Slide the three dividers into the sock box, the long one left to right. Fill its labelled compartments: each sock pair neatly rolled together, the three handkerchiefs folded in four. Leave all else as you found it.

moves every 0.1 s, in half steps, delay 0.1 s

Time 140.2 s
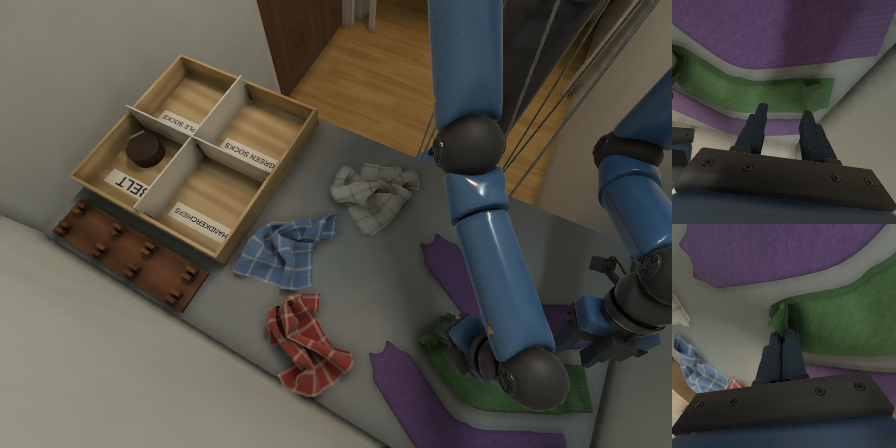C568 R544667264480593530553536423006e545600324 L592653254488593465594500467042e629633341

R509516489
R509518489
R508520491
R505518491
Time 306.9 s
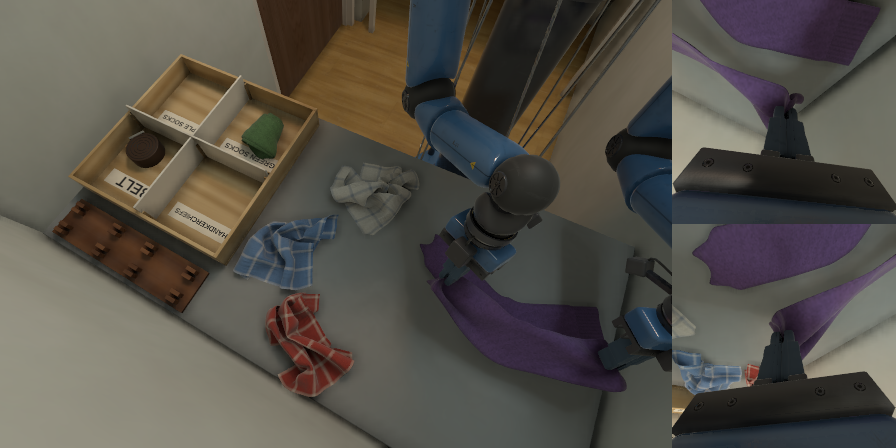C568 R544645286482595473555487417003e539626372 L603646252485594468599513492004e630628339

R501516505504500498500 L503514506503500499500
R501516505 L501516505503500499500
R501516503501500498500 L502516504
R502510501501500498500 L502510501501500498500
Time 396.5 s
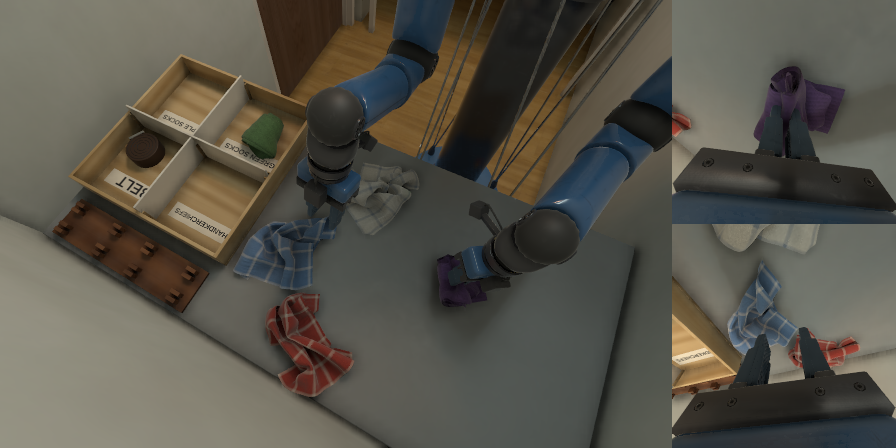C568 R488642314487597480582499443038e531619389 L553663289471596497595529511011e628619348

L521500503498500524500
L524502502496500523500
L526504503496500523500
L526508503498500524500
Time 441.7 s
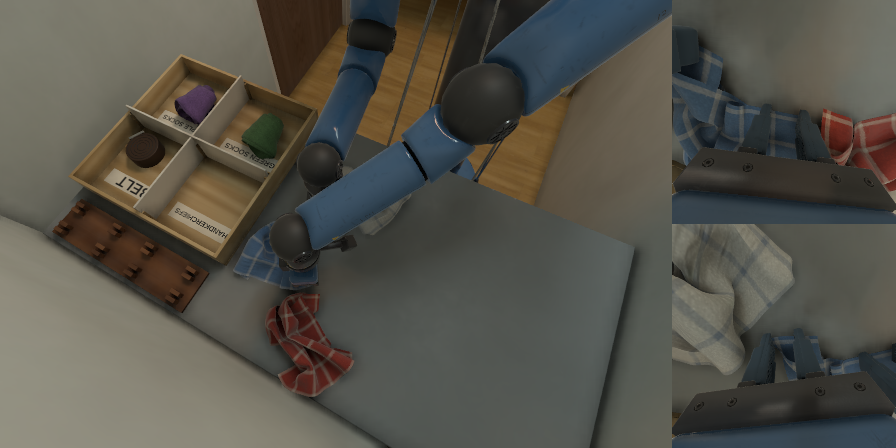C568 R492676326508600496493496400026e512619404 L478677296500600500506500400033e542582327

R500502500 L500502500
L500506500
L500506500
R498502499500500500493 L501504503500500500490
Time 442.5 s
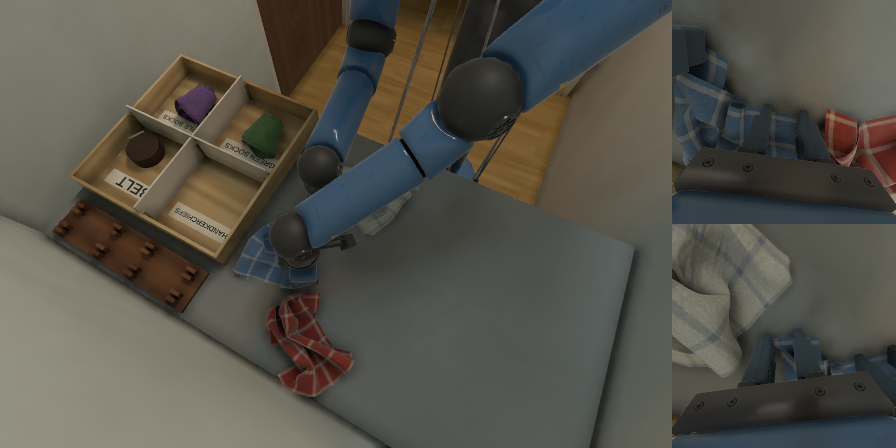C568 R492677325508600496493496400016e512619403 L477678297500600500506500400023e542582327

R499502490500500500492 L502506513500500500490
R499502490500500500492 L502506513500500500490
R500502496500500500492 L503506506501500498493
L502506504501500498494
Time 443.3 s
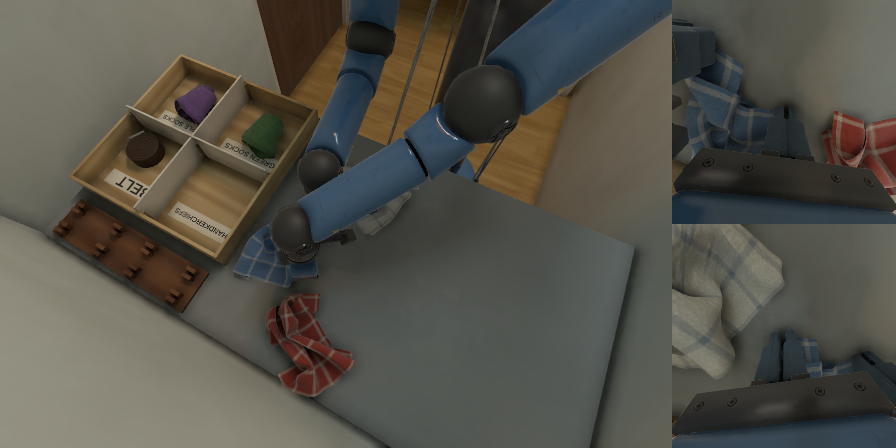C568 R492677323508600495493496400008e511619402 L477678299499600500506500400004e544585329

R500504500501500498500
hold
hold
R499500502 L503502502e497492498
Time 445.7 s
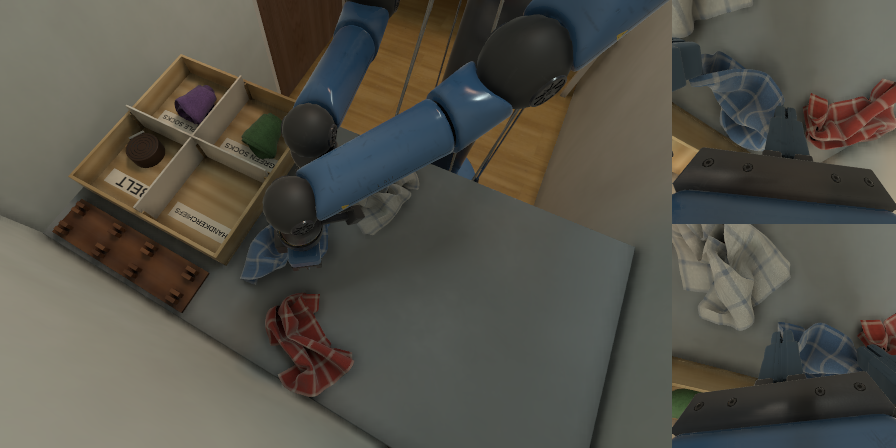C568 R489650325506600496511495401002e512596403 L482651298499600499515499401002e552572332

R491474508500476504500 L523474492500488500500
R491476508500476504500 L523476492499486502500
R493476508500474504500 L523476492497486501500
R494476506500474504500 L525476493498488499500
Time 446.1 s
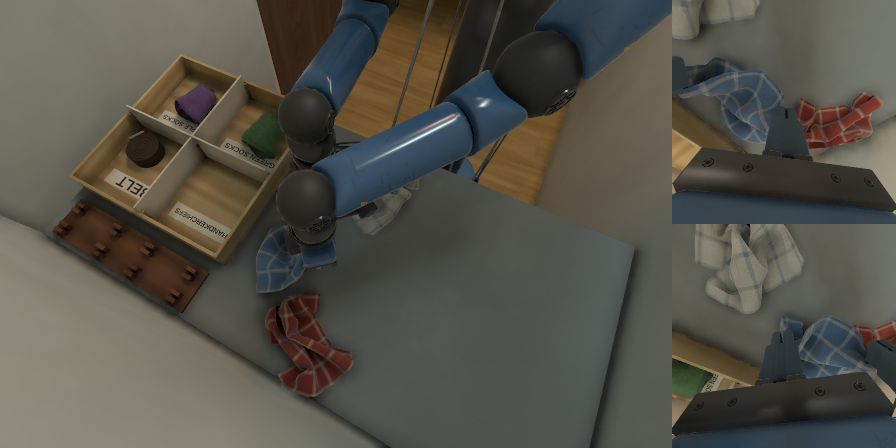C568 R487645327504600497530496405002e512596404 L487645296498600498524498403002e559577333

R494476506500476504500 L525474493500488500500
R494476506500476504500 L525476493499488502500
R497476505499476506500 L525476493497488501500
R498476503499476506500 L525476493498488499500
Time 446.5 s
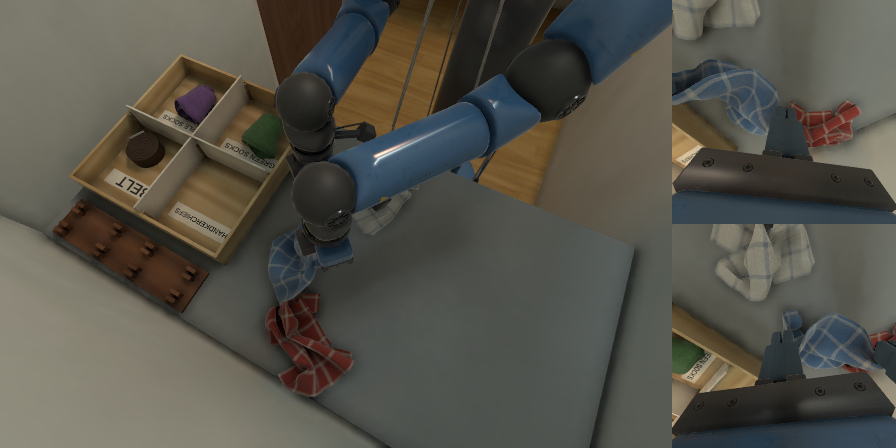C568 R486640328500600496547496412002e512596405 L492640294498600496533497406002e564581335

R498476503500474504500 L525476493500486500500
R497478501500474504500 L526478494499486502500
R498478499500476504500 L526476494499488502500
R501476498500474504500 L527476493497488501500
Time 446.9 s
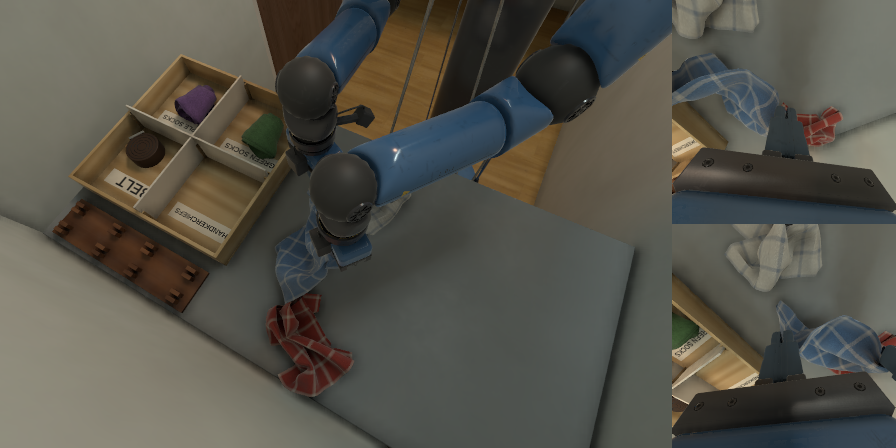C568 R486635329498600496563498423002e512596405 L498635293497600495542497409002e569584335

R501474498499470506500 L526476492496488502500
R504474498498470508500 L526476494495490504500
R505474496498470508500 L528474495495490504500
R506474494499470506500 L530474496495488504500
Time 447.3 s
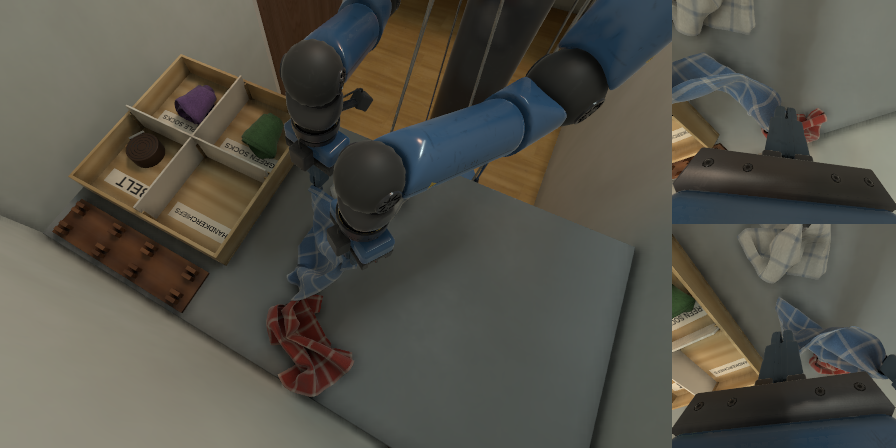C568 R486629328494600493579501439002e512596405 L504629292495600492550496413002e574587337

R508474493497470505500 L531474495497488505500
R509474492496472507500 L531474495497488505500
R512474491498472508500 L530474496495488504500
R513474489499470506500 L532474497496488502500
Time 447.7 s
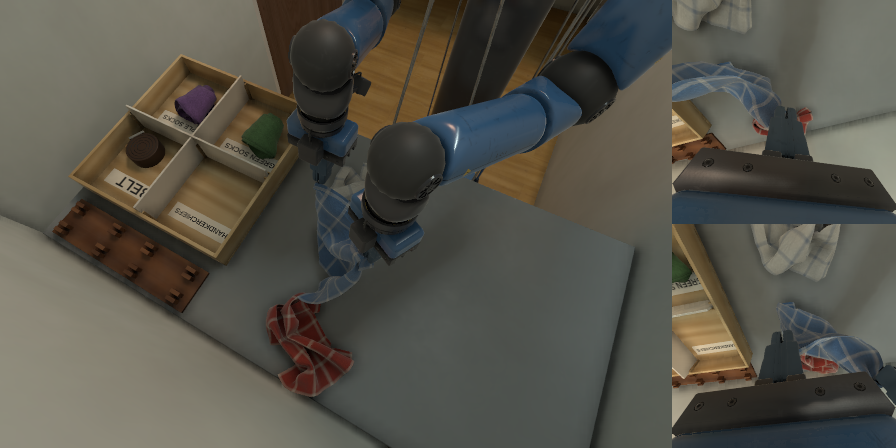C568 R489623326490599489591504458002e513596404 L511623291492599488558495419002e579589339

R513474489499470506500 L532474497496488502500
R513474489498470508500 L532476497495488504500
R515476490496470507500 L532476497495490504500
R516478488497470505500 L532478497495488504500
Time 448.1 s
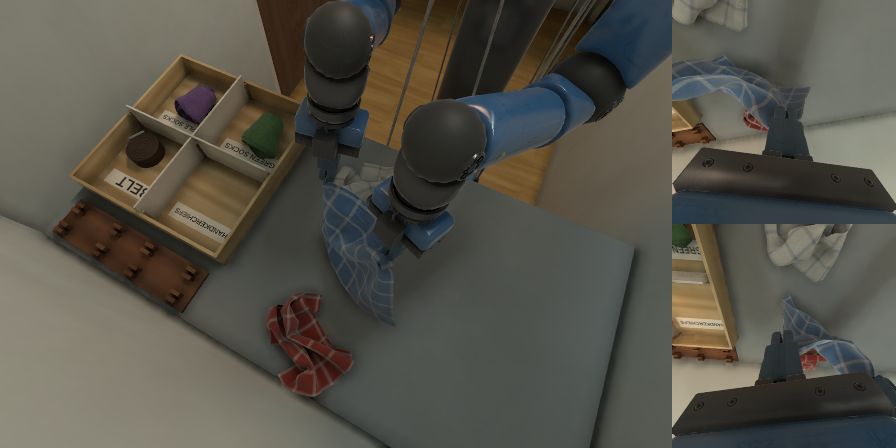C568 R491618324488598485598509480002e513596403 L518618290490598484565495424002e584591341

R516480488499470506500 L530480496495488504500
R513480489499470506500 L529482498495488504500
R514482487496470507500 L529482498495488504500
R514484487496470507500 L529484498496490502500
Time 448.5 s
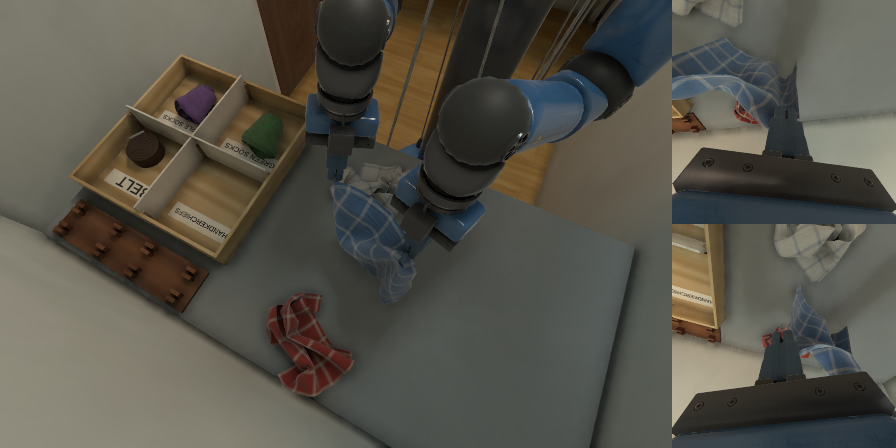C568 R495614321487597480599514503002e513596401 L524614289488597480572494431002e589593344

R512486491499472506500 L527486497498490503500
R512486491500474507500 L527488497497490505500
R512488491499474509500 L525488496495492504500
R512488491499476509500 L525488496496494502500
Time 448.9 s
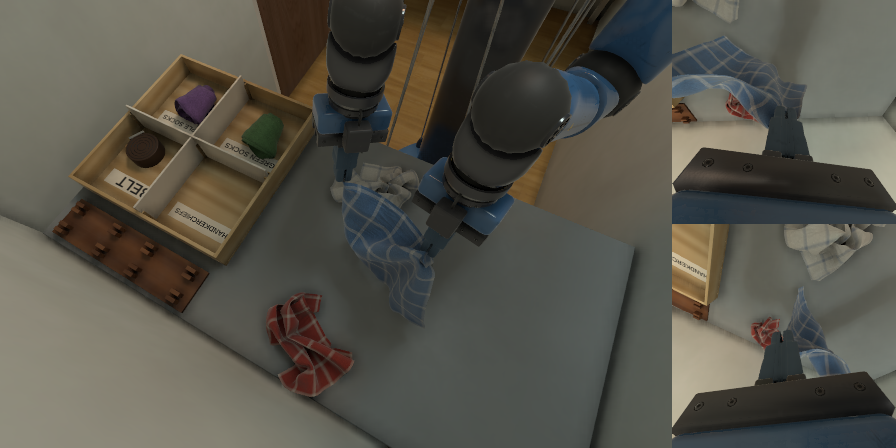C568 R498611319486596477595519523002e513596400 L530611289486596476577495436002e592594346

R512488491499476509500 L525488496498494503500
R512490491501476510500 L524490498498494503500
R512490491501476510500 L524490498498494503500
R513490489500476507500 L524490498498494503500
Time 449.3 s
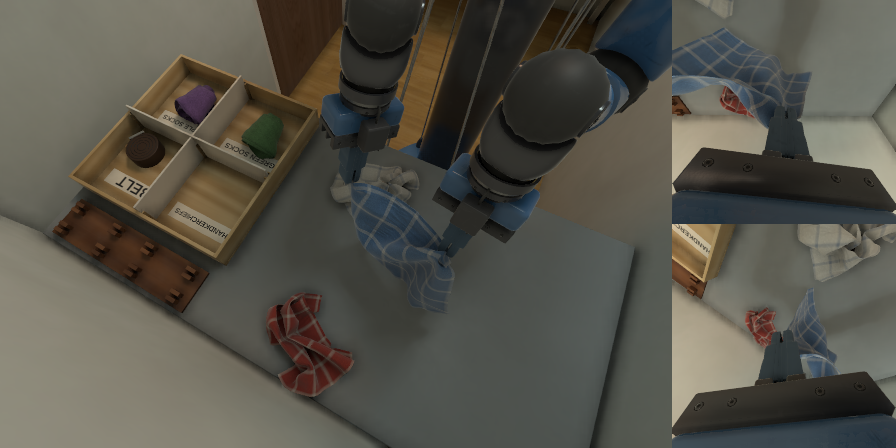C568 R500608317483595475588526540002e514596399 L536608288485595474579496439002e596595348

R513490489500476507500 L524490498498494503500
R512490491501476510500 L523490497496494502500
R512490491501478510500 L523492497496494502500
R513492489499478509500 L523492497498494503500
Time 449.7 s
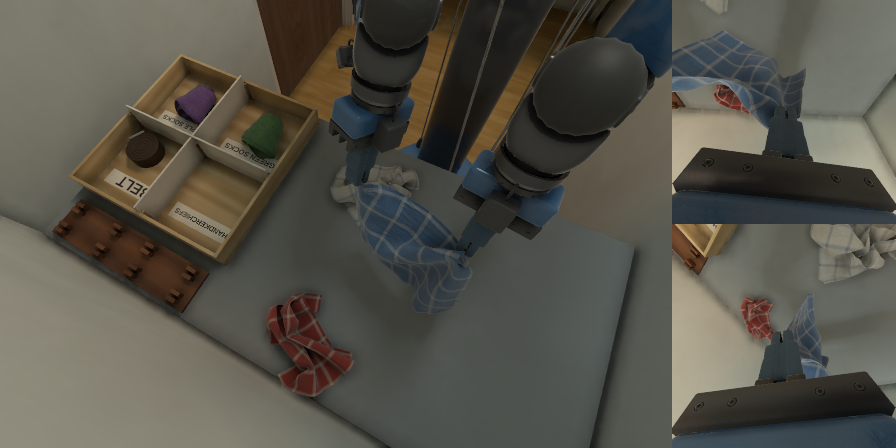C568 R503606315482594472577531555002e514595397 L541606287484594471582497443002e599595350

R513494489499476509500 L523492497498494503500
R513494489502476508500 L523494497498494503500
R515494490502476508500 L522494499498494503500
R515494490499476509500 L520494498497494505500
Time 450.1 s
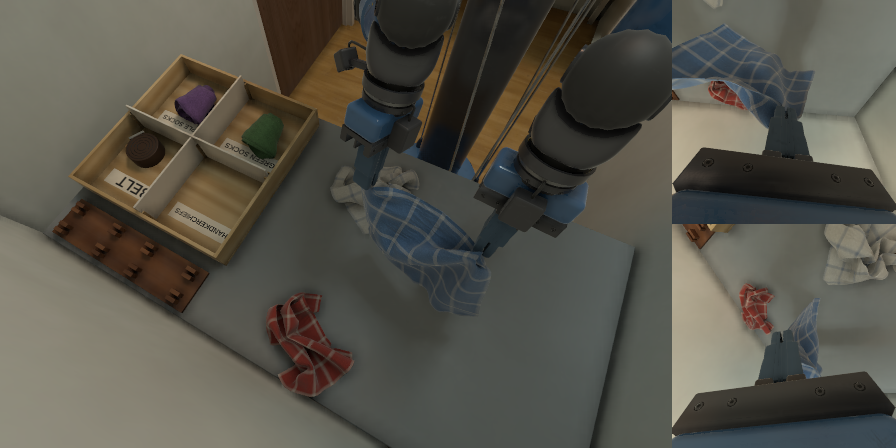C568 R506605312481593470563535569002e515595396 L546605287482594469585499447002e602596352

R513496489499476509500 L521496496495494504500
R513496489501476510500 L522496499496494502500
R512496491500478507500 L519498499498496503500
R507498495500486504500 L511498497499498502500
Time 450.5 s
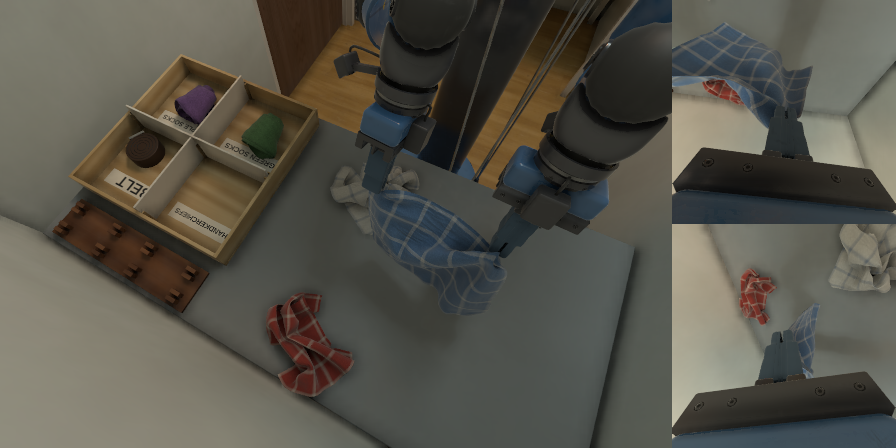C568 R509604310481592466548539579002e516595396 L550604286481592466587500450002e605596355

hold
R500500500 L500500500
R500500500
hold
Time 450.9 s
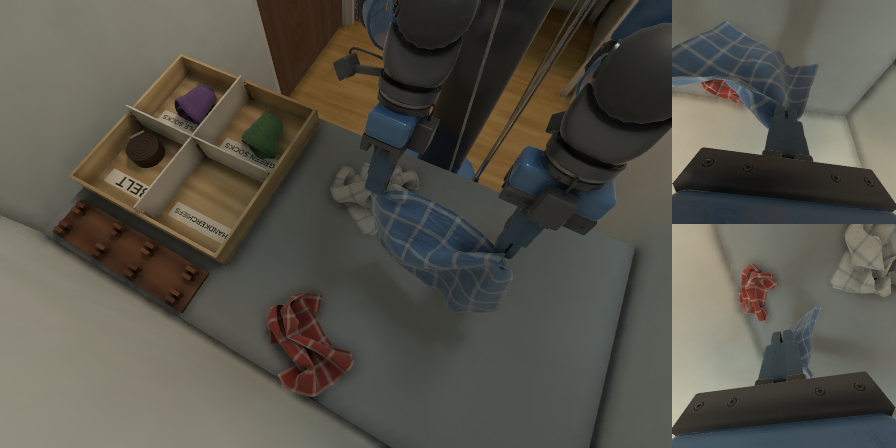C568 R509604310481592466546539580002e516595396 L551604286481592466587500451002e605596355

hold
hold
hold
hold
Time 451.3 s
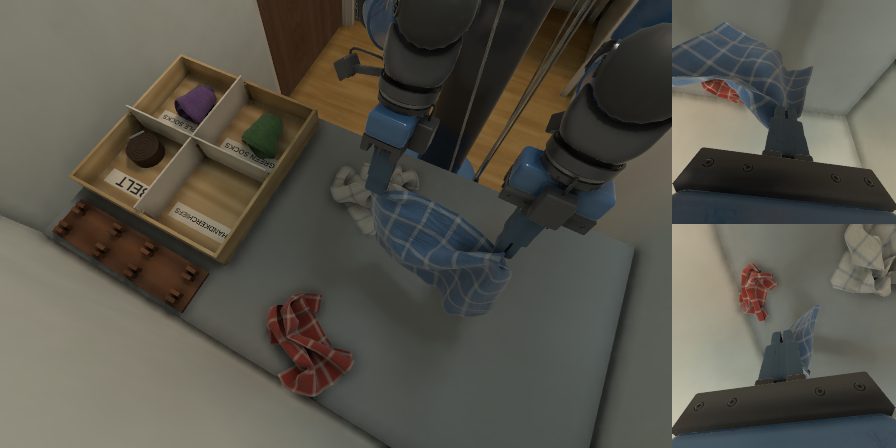C568 R509604310481592466546539580002e516595396 L551604286481592466587500450002e605596355

hold
hold
hold
hold
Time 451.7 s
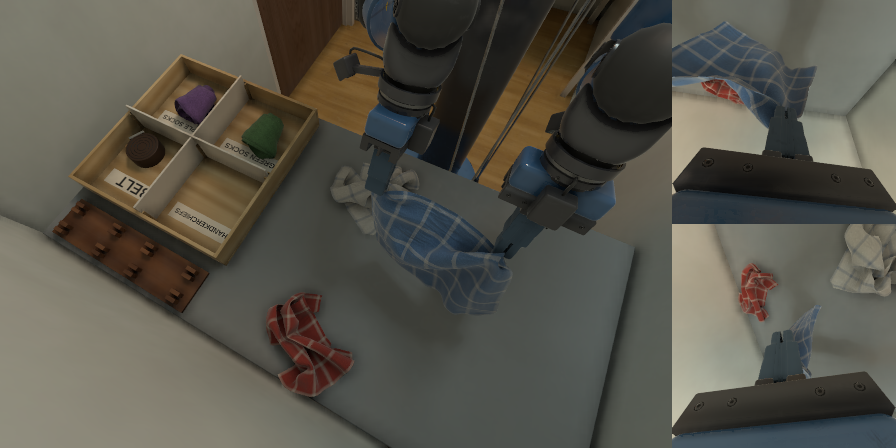C568 R509604310481592466546539580002e516595396 L551604286481592466587500450002e605596355

hold
hold
hold
hold
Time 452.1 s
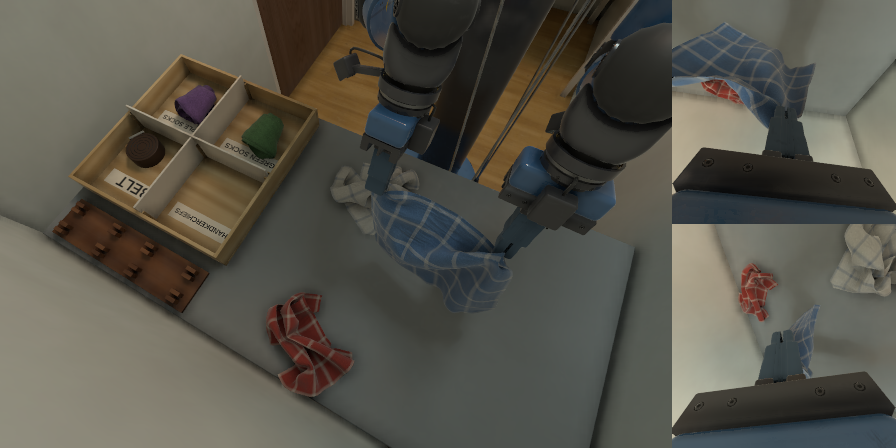C568 R509604310481592466546539580002e516595396 L551604286481592466587500450002e605596355

hold
hold
hold
hold
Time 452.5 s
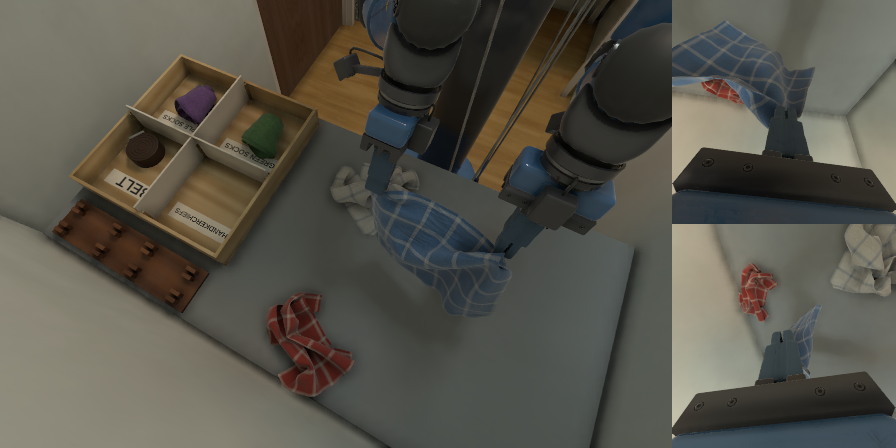C568 R509604310481592466546539580002e516595396 L551604286481592466587500450002e605596355

hold
hold
hold
hold
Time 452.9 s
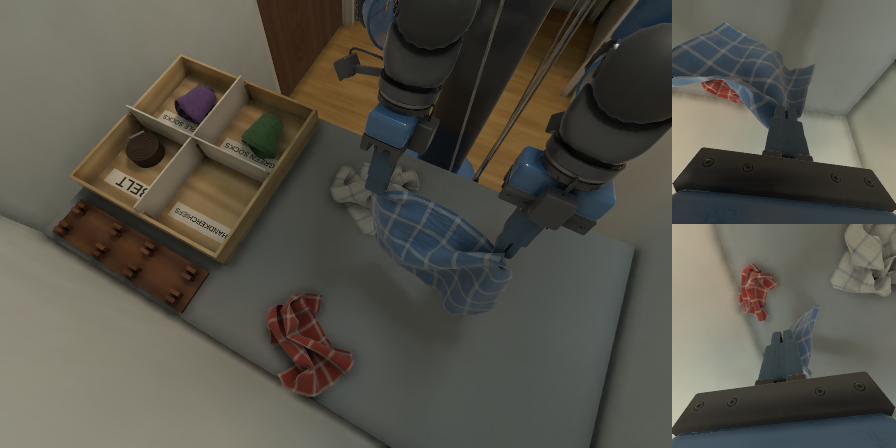C568 R509604310481592466546539580002e516595396 L551604286481592466587500450002e605596355

hold
hold
hold
hold
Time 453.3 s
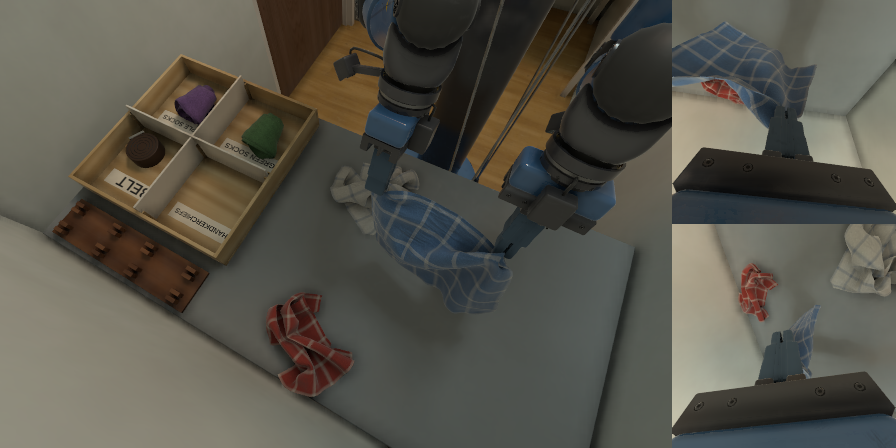C568 R509604310481592466546539580002e516595396 L551604286481592466587500450002e605596355

hold
hold
hold
hold
hold
